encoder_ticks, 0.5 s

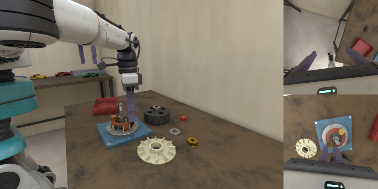R joints 65 98 -71 120 91 -84 -118, 314 -457 60, 0 0 -100, 64 76 0, 20. L joints 125 16 -113 76 125 -87 52, 500 80 240, 0 0 -100, 0 -100 0, 128. Torso joints 350. Base. Camera -35 -801 292, 74 61 -29, 63 -78 -5
2792,3165,1243,3408,3078,1094,706,20,3466,2228,760,2913,3472,1054,2645,128,350,0,0,2048

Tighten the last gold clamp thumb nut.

2811,3176,1223,3418,3077,1097,1423,0,3466,2228,760,2913,3472,1053,2645,128,350,0,0,2048
